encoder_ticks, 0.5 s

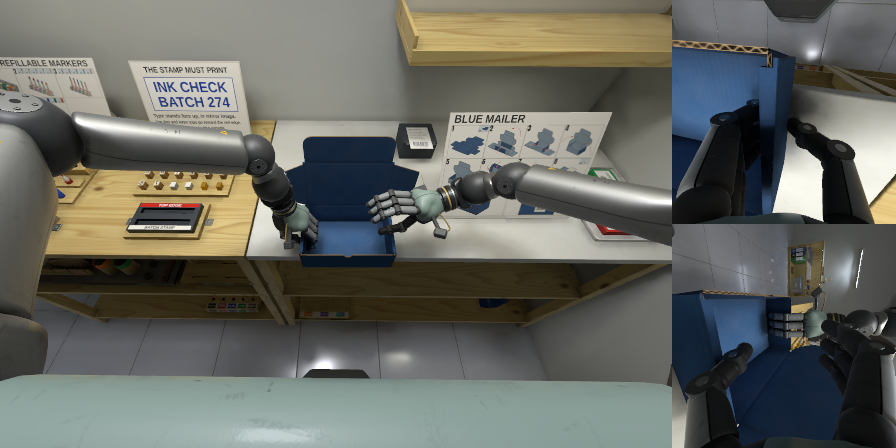R joints 75 52 -104 89 -24 52 42, 507 -105 133, -17 92 -35, -7 34 94, 79, tips 0 -47 145, 23 50 147, 0 50 147, -23 50 147. L joints 92 28 -118 97 -52 2 68, 516 95 30, 0 -20 -98, -1 98 -20, 6, tips 0 12 144, 23 -12 146, 0 -12 146, -23 -12 146. Torso joints 754. Base. Head 1 55. Camera 126 0 669, 57 1 -82, 1 -100 0
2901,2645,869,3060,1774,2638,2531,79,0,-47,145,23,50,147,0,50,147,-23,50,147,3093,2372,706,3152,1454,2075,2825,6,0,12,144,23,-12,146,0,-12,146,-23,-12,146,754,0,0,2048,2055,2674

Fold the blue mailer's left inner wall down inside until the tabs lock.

2891,2640,869,3050,1780,2646,2530,93,0,-60,144,23,50,147,0,50,147,-23,50,147,3038,2504,718,3164,1617,2144,2704,0,0,11,144,23,-9,145,0,-9,145,-23,-9,144,754,0,0,2048,2056,2674
